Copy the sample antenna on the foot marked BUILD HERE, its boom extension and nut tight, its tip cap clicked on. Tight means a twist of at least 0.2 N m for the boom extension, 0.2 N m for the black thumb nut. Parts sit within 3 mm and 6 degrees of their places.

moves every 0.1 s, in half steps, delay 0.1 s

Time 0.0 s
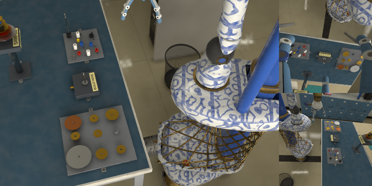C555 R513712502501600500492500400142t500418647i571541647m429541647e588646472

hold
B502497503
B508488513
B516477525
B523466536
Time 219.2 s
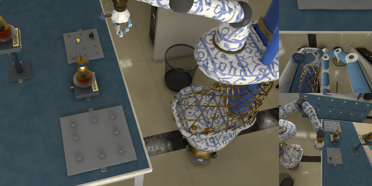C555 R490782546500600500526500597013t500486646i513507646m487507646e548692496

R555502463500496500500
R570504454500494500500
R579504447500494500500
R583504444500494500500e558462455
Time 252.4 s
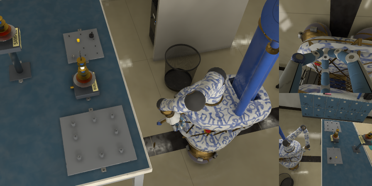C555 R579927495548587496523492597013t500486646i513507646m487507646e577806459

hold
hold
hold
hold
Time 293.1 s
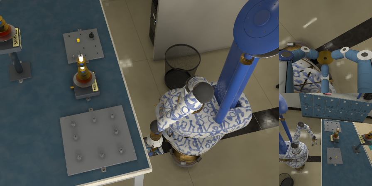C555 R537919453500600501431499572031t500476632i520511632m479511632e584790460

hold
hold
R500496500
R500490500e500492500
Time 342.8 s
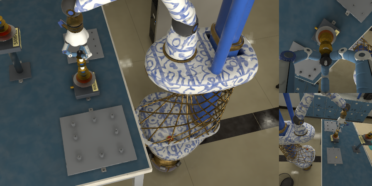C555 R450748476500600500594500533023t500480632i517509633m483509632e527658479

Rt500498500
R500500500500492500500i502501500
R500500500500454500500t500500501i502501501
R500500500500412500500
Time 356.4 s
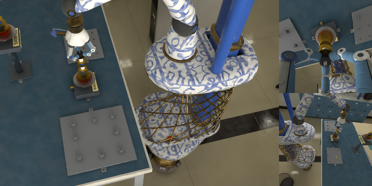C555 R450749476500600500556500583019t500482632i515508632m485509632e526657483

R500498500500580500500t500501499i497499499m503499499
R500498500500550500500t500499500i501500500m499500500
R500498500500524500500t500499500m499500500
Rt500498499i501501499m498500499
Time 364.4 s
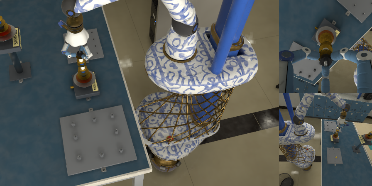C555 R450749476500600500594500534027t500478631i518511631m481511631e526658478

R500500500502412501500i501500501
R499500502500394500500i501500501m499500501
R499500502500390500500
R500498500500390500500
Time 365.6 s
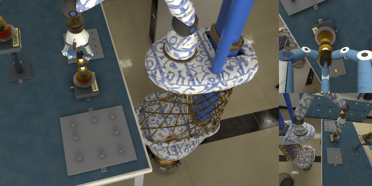C555 R450749476500600500411500546030t500477632i520511632m480511632e524655490

R500500500500392500500
R500500500502390501500
R500500500502390501500
R500500500500390500500
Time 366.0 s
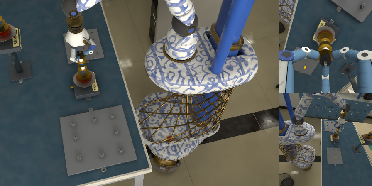C555 R450749476499600500406500466030t500477632i520511632m480511632e523655494

R500500500501390498500
R499500502500390500500
R500500500500396500500t500503500i498499500m502499500
R502498501502420501500t500505500i496498500m504498500
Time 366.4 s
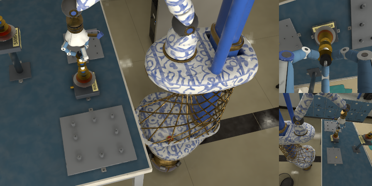C555 R450749476500600500462500408030t500477632i520511632m480511632e522655497

R500498500500450500500m504498500
R500500500500476500500t500504500i496498500m504498500
Rt500498500i496497500m504498500
Rt500500499i497498498m503498498
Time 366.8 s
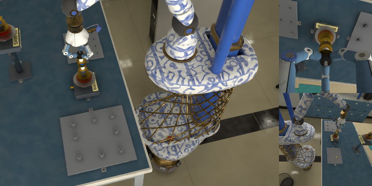C555 R450749476500600500494500400021t500482632i516510633m484509633e522655499

R500500500t500507496i491494493m510495493
R499500502500508500500t500513492i485491487m516492487
R500498500500546500500t500513492i483490486m518491486
R500498500500588500500
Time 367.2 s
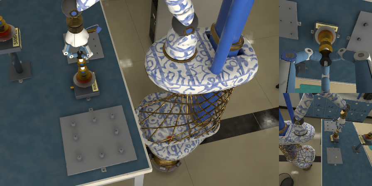C555 R450749476500600500487500401018t500483631i515508631m486508631e522655498

R500498500498608499500
R500498500498610499500m516490488
R500496500500610500500
R500496500500610500500e509500480
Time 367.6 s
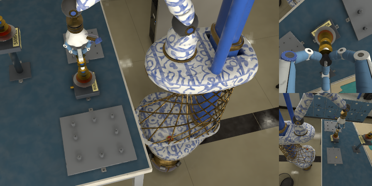C555 R450749476500600500427500432017t500483631i515508631m486508631e522655496

R500498500500610500500
R500498500500610500500
R500496500500610500500
R500496500500610500500
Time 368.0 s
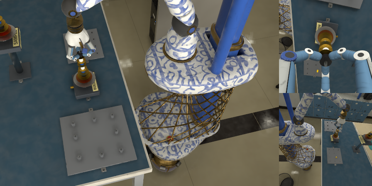C555 R450749476500600500402500519017t500483631i515508631m486508631e524655492

R500498500499610502500i482492487
R500496500499608502500
R500496500498610499500
R500498500498610499500
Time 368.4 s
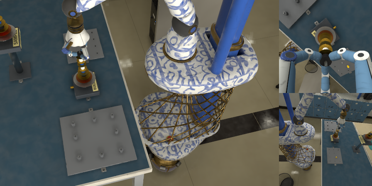C555 R450749476500600500448500585017t500483631i515508631m486508631e525656489

R500496500500610500500
R500496500500610500500
R500496500500610500500
R500496500500610500500
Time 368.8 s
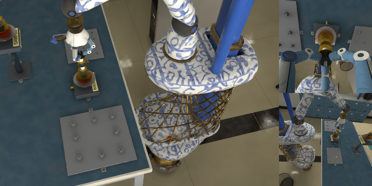C555 R450749476500600500527500596017t500483631i515508631m486508631e525656485

R500496500500610500500
R500496500500606500500t500509495i486493491m513492491
R500496500500580500500t500503498i495498497m505497497e506506476
R500496500500548500500t500499500i500501500m500499500
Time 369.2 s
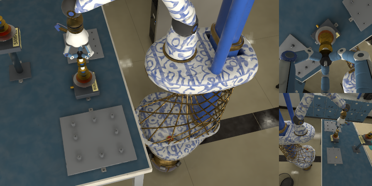C555 R450749476500600500588500548018t500483632i515508632m486508632e526657481

R500498500500524500500i501501500m499500500
Rt500498499m498500499
Rt500498499i501501499m498500499
Rt500496499i502502499m497501499
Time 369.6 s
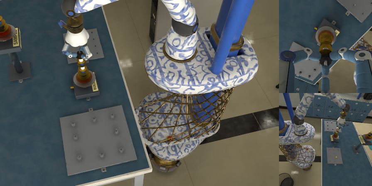C555 R450749476500600500594500533023t500480632i517509632m483509632e527658478

Rt500498500i503502499
R500500500500492500500i502501500
R500500500500454500500t500499501i501501501m498501501
R499500502500412500500m499501501
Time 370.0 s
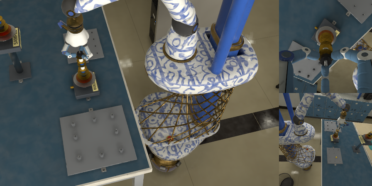C555 R450749476500600500593500536028t500478631i519511631m481510632e526658478

R501498503500392500500t500499501m499501501
R502498501502390501500
R500500500502392501500
R500500500500390500500
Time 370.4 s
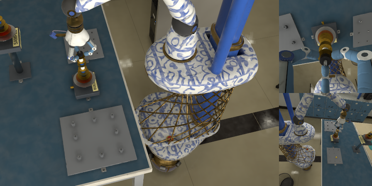C555 R450749476500600500536500593030t500477632i520511632m480511633e526657483

R499500502500390500500
R499500502500390500500
R500500500500390500500
R500500500500390500500
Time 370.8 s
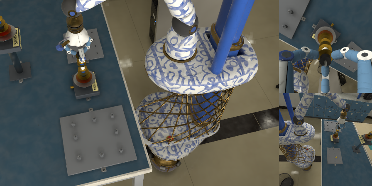C555 R450749476500600500455500589030t500477632i520511632m480511633e525656488

R502498501500392500500
R500498500500392500500
R500500500500390500500
R500500500500390500500
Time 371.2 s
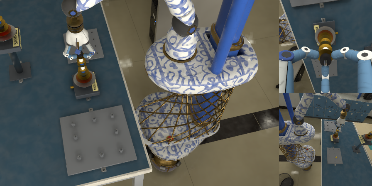C555 R450749476500600500404500527030t500477632i520511632m480511633e524655491

R500500500500390500500i501500500
R500500500500390500500
R500500500502390501500
R500500500502390501500
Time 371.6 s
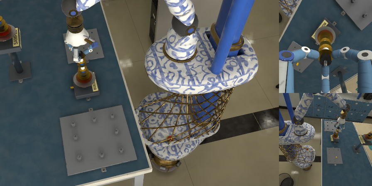C555 R450749476500600500415500447030t500476632i520511632m480511633e523655495

R500500500500390500500
R500500500500396500500t500503500i497499500m503499500
R501498503500422500500t500505500i496498500m505498500
R502498501500450500500t500505500i496498500
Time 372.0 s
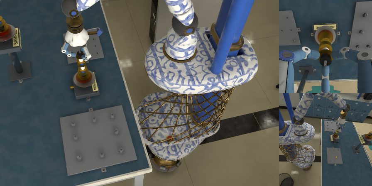C555 R450749476500600500477500403028t500478632i519511633m481511633e522655498

R500500500500476500500t500504500i496498500m504497500
R500500500t500503500i496498500m500500499
Rt500499500i499500500m502499499
Rt500504496i493496494m509496494
R500500500500508500500t500508494i487492490m515492490
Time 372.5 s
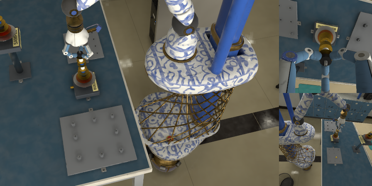C555 R450749476500600500493500400021t500482633i516509633m483509633e522655499

R500500500500546500500t500509494m515492490
R502498501500588500500m513493491
R502498501500606500500i486494491m513493491
R502498501500608500500t500509494i484493489m515491489
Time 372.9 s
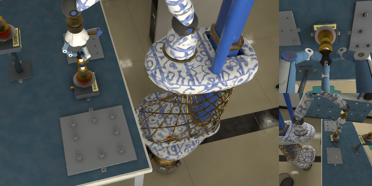C555 R450749476500600500460500408018t500483631i516507631m486508632e522655497

R502498501500610500500t500511493i482492487m516490487
R501498498498612499500i481492487m516490487e507502479
R501496498498610499500
R501496498500610500500t500510494i483493488m514491489
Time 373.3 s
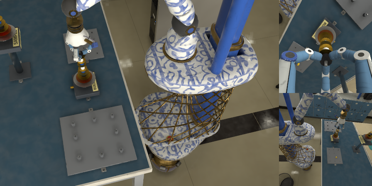C555 R450749477500600500406500467017t500484631i516507631m486508631e523655494

R500498500500610500500i482493487m515490488
R500496500500610500500t500511493i481492487
R498496499500612500500t500510494i482494488m514490489
R498496499500610500500t500508495i484495490m512491491
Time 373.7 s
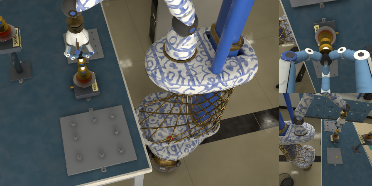C555 R451749477501600500412500548017t500483631i516507631m487509631e524656491

R498496499499610502500i484496491m511491492
R498498499500612500500t500509494i483495489m512490490
R498498499500612500500t500511493i481494487m514489488
R497498501500606500500t500512492i480494485m515488487
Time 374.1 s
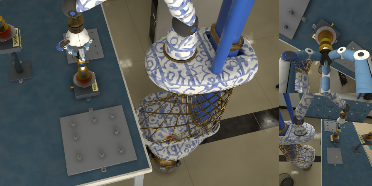C555 R451749476500600500466500594018t500483631i517507632m487509632e525656487

R497496501500580500500m514487487
R500500500500466500500i479496486
hold
hold
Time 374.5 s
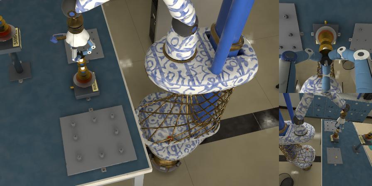C555 R451750476500600500511500599017t500484631i516507631m487509632e525656485

hold
hold
R499496502t500506496i489495493m510494493
Rt500501500i499499500m501499500
R499496502t500499500i501500500m500501500
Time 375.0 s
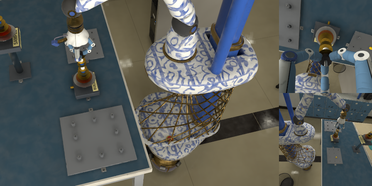C555 R450749476500600500501500600017t500483631i515509631m485507632e525656486

R499496502500494500500t500499500i501501500m499500500
R499498502502460501500t500499499i501501499m499500499
R500500500501424503500t500498499i501502499m499501499
R500500500500408500500t500497499i503502500m498502499
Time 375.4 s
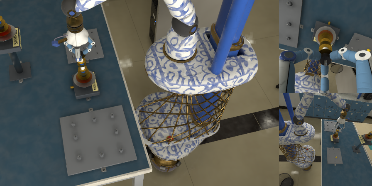C555 R450749476500600500488500599022t500481632i517509632m482508633e525656487

R500500500500406500500
R500500500500406500500m498502500
R502498501500406500500t500499501
R500498500500404500500t500499501m499502500
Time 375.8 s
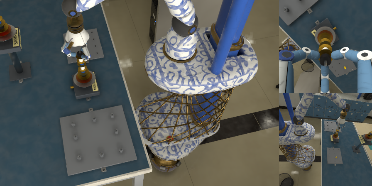C555 R450749476500600500426500568028t500478631i520511632m481510632e524655490

R500500500500404500500t500499501
R500500500500406500500i500500501m499501501
R499500502502406501500
R500500500502406501500
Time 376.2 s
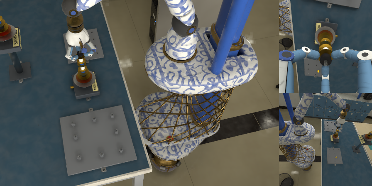C555 R450749476500600500400500502030t500477632i520511632m480511632e524655493

R500500500500410500500t500503500i498499500m503499500
R500500500500430500500t500505501i495497500m505498500
R499500502500454500500m505498500
R502500501500476500500t500504500i495497500m505497500
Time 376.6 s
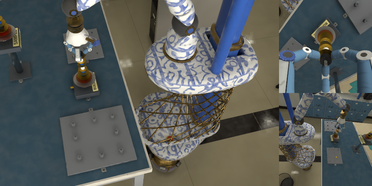C555 R450749476500600500419500442026t500480632i518510633m482511633e523655496

Rt500499500i499500500m505497500
Rt500503497i495497496m505497496
R500500500t500510493i485491488m515492488
R500500500501502498500t500517488i477486479m522487479
